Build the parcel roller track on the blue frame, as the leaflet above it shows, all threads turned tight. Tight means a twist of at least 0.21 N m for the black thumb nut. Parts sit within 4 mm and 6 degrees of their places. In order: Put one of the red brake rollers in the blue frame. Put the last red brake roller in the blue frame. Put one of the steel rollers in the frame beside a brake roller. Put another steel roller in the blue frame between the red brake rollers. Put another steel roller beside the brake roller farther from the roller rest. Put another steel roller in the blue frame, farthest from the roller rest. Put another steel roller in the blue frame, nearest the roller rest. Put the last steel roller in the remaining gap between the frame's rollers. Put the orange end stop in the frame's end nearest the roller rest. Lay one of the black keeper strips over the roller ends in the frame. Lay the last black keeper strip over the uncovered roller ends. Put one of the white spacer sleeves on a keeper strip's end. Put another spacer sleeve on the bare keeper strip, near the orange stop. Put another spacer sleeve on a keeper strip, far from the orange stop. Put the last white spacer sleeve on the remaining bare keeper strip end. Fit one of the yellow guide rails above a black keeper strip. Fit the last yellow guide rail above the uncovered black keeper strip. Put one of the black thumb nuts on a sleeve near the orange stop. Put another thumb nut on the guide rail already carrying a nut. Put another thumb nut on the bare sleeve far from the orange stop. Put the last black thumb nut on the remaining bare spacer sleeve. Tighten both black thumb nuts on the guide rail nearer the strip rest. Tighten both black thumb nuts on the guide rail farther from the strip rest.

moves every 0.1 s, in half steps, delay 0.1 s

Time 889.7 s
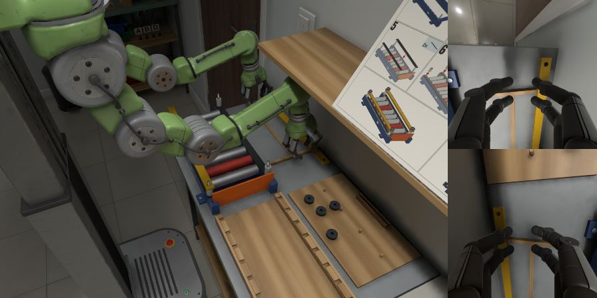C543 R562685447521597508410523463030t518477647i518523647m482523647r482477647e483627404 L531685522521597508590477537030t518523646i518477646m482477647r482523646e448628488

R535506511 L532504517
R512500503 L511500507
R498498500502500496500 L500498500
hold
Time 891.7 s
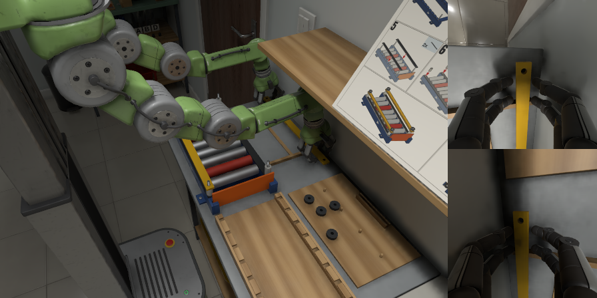C543 R570694450523597509410525463030t518477647i518523647m482523647r482477647e489623406 L539693526523597509590475537030t518523646i518477646m482477647r482523646e453624490

hold
hold
R496496496 L496496498
hold
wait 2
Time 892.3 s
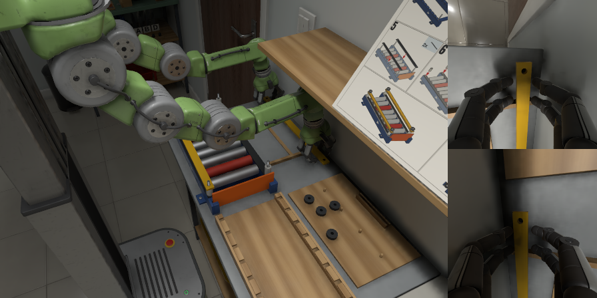C543 R570693450523597509410525463030t518477647i518523647m482523647r482477647e488624406 L539693526523597510590475537030t518523646i518477646m482477647r482523646e453625490

Rt500505500i500494500m500495500r500505500 Lt500496500i500505500m500505500r500495500
Li500509500
Rt500505500i500494500m500495500r500505500 Lt500496500i500504500m500505500
Rt500501500i500498499m500495500r500502500 Lt500495500m500505500r500495500
Rt500503499i500494498m500495499r500504499 Lt500499500i500501500m500501500r500499500
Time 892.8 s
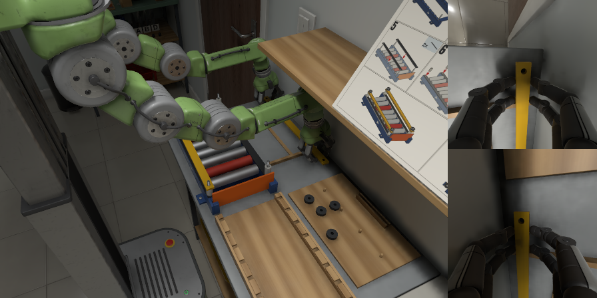C543 R570693450523597509410525463023t518480647i518519647m482519647r482480647e488624406 L539693526523597510590475537023t518519647i518481647m482481647r482519647e453624490

Rt500509497i500486495m500488496r500512496 L498498498t500495498i500510497m500509497r500492497
Rt500514494i500480492m500482492r500520492 Lt500490496i500518493m500517493r500485494
Rt500515494i500479491m500481491r500521491 Lt500486494i500522491m500521491r500480492
Rm500481492 Lt500487495i500520492
Rt500513495r500519492 Lm500519492
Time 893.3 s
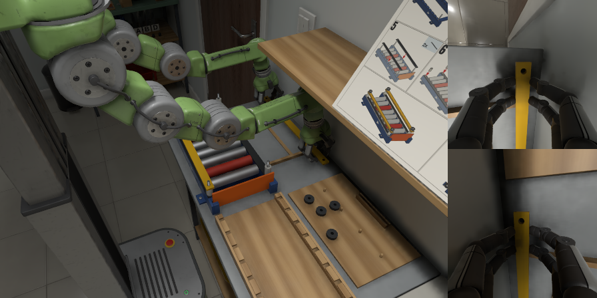C543 R570693450523597509410525463019t518482646i518518647m482517646r482482646e489623406 L539693526523597510590475537019t518518646i518483646m482483646r482518646e453624490

R498494498 L498494498
R496486498 L496486498
R483476494 L483476494
R462470485 L464470485
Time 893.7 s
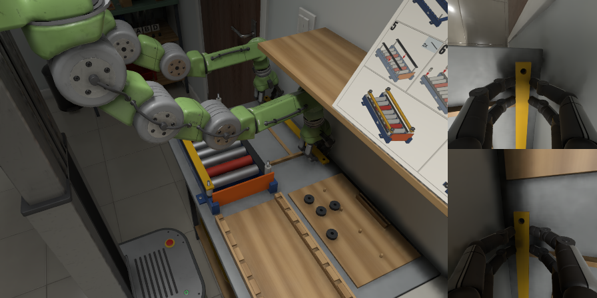C543 R570691450523597509410525463019t518482646i518518647m482517646r482482646e487625405 L539691525523597510590475537019t518518646i518483646m482483646r482518646e451626490

R439470476 L441470475
R421474467500502500500 L423474467500500502500
R410476462 L412476464
R410476462 L410476462e429540472
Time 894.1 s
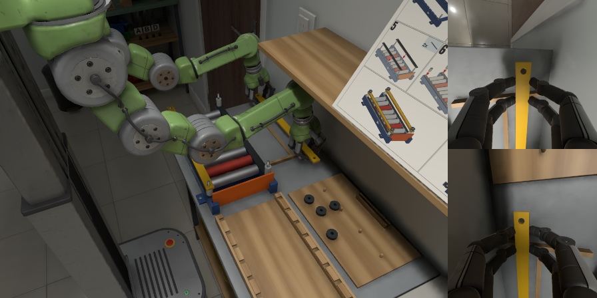C543 R558686445523597509410525464019t518482646i518517647m482517646r482482646e477632400 L528686521523597510590475537019t518518646i518483646m482482646r482518646e441632485

R414472466 L414472464498500500500e429532474
R421464467 L421464467e437522476
R431450472500500500500 L431450472500500500500
R444438477 L446438477
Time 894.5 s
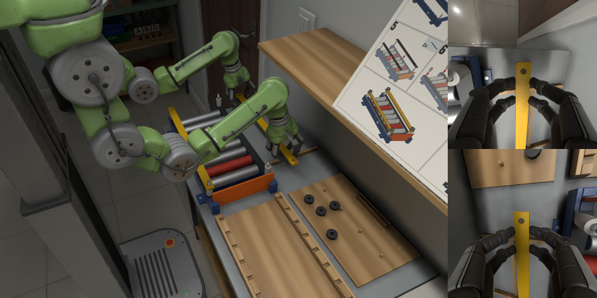C543 R538678437524597510410526464019t518482646i518517647m482517646r482482646e458638391 L507678513524597510589474537019t518518646i518483646m482482646r482518646e422640478

R456442482498500504500 L456442482498500504500
R464462485497500508500 L464462485497502508500
R471482489497500508500 L471482489497500508500
R479494492497500508500 L479494492497500506500
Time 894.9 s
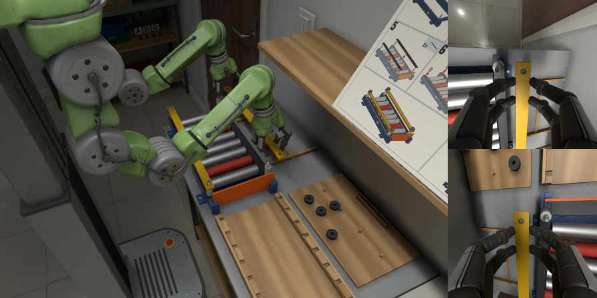C543 R529668433522597509410523464019t518482646i518517647m482517646r482482646e455637389 L498668509522597509590477536019t518518646i518483646m482483646r482518646e419638476

R485498493 L485498493496500504500
L492500497498500504500
hold
hold
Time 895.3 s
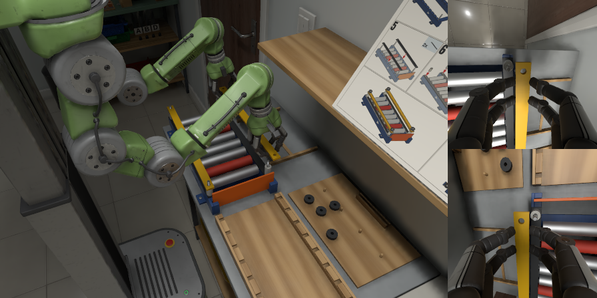C543 R526668432519598507409520463019t518482646i518517647m482517646r482482646e455636389 L496668508518598507591480537019t518518646i518483646m482482646r482518646e419638476

hold
hold
R494500497 L494500497
R487500495 L487500493
R481500492 L479500492
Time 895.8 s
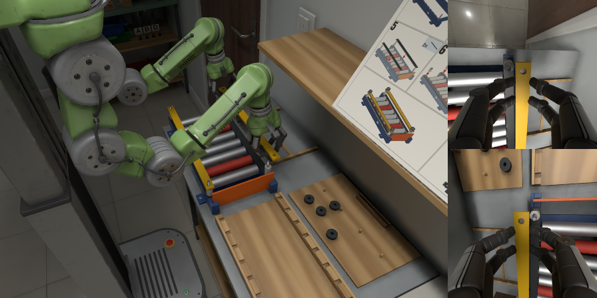C543 R525668432519598507409520463019t518482646i518517647m482517646r482482646e454636388 L495668507518598508591480537019t518518646i518483646m482482646r482518646e418638476

R477500490 L475500490
R481502492 L479502490
R487504495 L485504493
R494508497 L494508497
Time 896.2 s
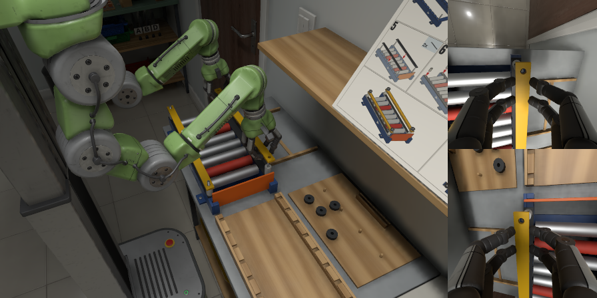C543 R522669430519598507409520463019t518482646i518517647m482517646r482482646e451637386 L491669506518598508591480537019t518518646i518483646m482483646r482518646e414639474

R498510498500500502500 L498510498
R500508500 L500508500
R498506500500500500500 L500506500
hold
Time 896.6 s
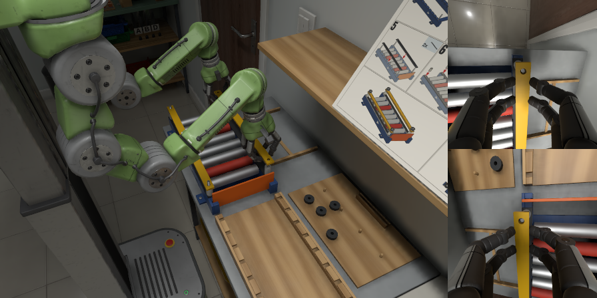C543 R522671430518598507409519463019t518482646i518517647m482517646r482482646e450638386 L491671506518598507591480537019t518518646i518483646m482483646r482518646e414640474

R498500498
hold
hold
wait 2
R498502498 L498504498
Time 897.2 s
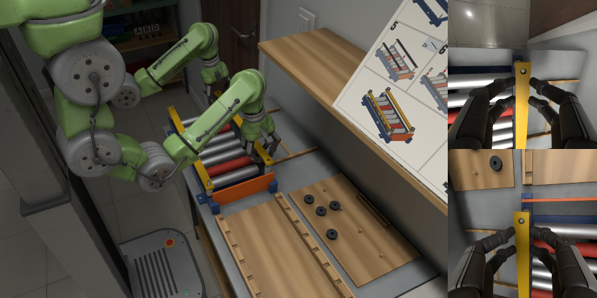C543 R522671430518598507409519463019t518482646i518517647m482517646r482482646e450638386 L491671506518598508591480537019t518518646i518483646m482483646r482518646e413640474

R498508498 L498508498
R498514500 L498514498
R498518500 L498518498
R498516498 L498516500
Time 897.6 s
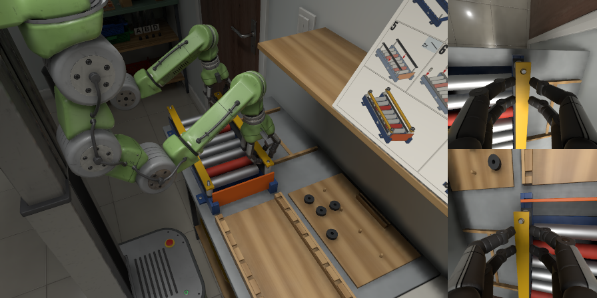C543 R522674430518598507409519463019t518482646i518517647m482517646r482482646e450639385 L490674506518598508591480537019t518518646i518483646m482483646r482518646e413641474

R498510498 L498510500
hold
L498500498
hold
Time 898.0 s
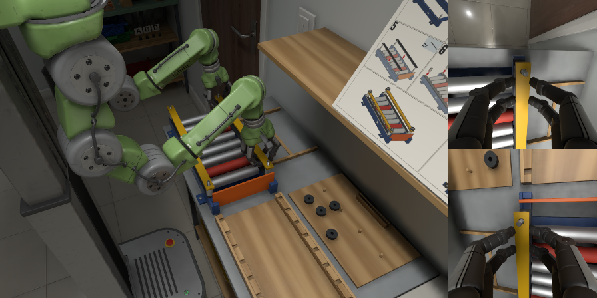C543 R521676430518598507409519463019t518482646i518517647m482517646r482482646e449639385 L491676506518598507591480537019t518518646i518483646m482483646r482518646e412641474

hold
R498500500t500507497i500489496m500490496r500509497 Lt500494498i500511496m500510496r500491497
Rt500501500i500499500m500499500r500501500 Lt500501500i500501500m500501500r500499500
Rt500499500i500501500m500501500r500499500 Li500499500m500499500r500501500
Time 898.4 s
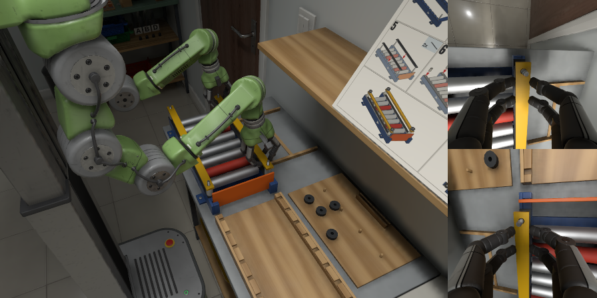C543 R521676430518598507409519463021t518482646i518518647m482518647r482482646e449639385 L490676506518598508591480537021t518519646i518482646m482482646r482519646e412641474

Rt500499500i500501500m500501500r500499500 Lt500501500i500498500m500498500r500501500
Rt500498500i500502500m500502500r500498500 Lt500501500i500498500m500498500r500501500
Rt500497500i500502500m500502500r500498500 Lt500502500i500498500m500498500r500502500
Rt500492500i500508500m500508500r500492500 Lt500508500i500492500m500492500r500507500
Rr500493500 Lt500507500r500507500
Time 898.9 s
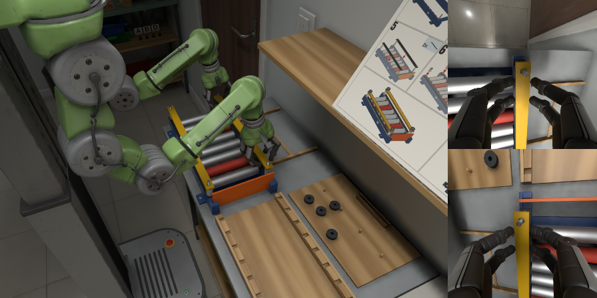C543 R521676430518598507409519463030t518477646i518522647m482522647r482477646e449639385 L491676506518598507591480537029t518523646i518478647m482478647r482522646e412641474

Rt500496500
hold
R498492498 L500492498
R498482500 L500482498
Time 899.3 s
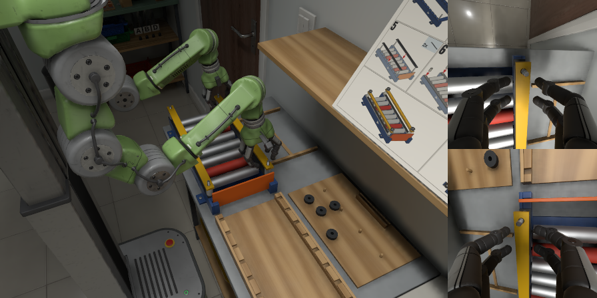C543 R521675430518598507409519463039t518472646i518528647m482528647r482472646e449639385 L491675506518598508591480537039t518528646i518472647m482472647r482527647e412641474

R502474504502504498500 L497468506500500502500
R511466505504510498500 L492456521501500508500
R519468506506518497500e521500514 L482454542501498512500
R527478508508526497500e515506509 L470462563501498516500e526464524
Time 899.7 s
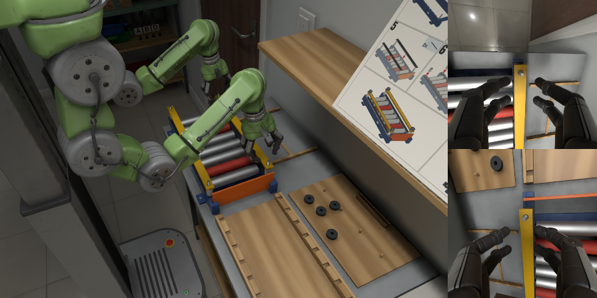C543 R524669431520598508407522471040t518472646i518528647m482528647r482472646e452638387 L489667510513599508592485537040t518528646i518472647m482472647r482527647e416637476

R533486505510530499500 L461474576500498518500
R534492501510532499500 L453482583499500514500
R532498497510532499500 L448488585499500508500
R531500491512532499500 L446490585499500506500
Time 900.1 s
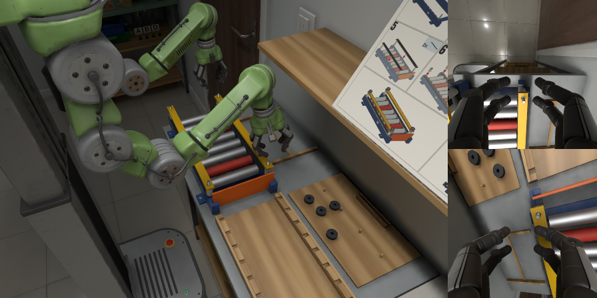C543 R531668432523597511403524495040t518472647i518528647m482528647r482472646e456638389 L479663528503600507592494538040t518528646i518472647m482472647r482527647e419631483

R529504485512532499500 L444492586496500504500
R526510479510532499500 L446492585496500502500
R526512475510532499500 L446494585498500502500
R525516472510530501500 L446496585498500502500
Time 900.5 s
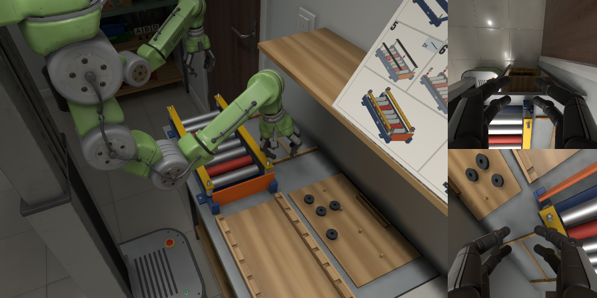C543 R538670428526596512405523521040t518472647i518528647m482528647r482472646e458639388 L467662548501600503593498538040t518528646i518472647m482472647r482527647e419628492

R525518470510530503500 L446498583496500500500
R525520468511532505500 L446496583
R525522466509534505500 L453496573498500502500
R527522463509532507500 L465496552
